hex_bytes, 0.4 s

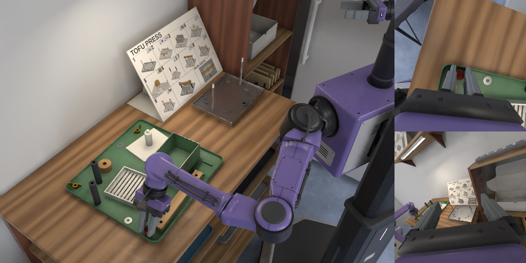R 530 677 1308, -99 7 15, 16 18 97, 94. L -145 1020 633, -21 91 -36, -87 0 49, 21. Base. Camera 1055, 0 70 71, 100 0 0

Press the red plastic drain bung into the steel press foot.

8008008008008008000008FE8384176EE7FBA43FFF800800800
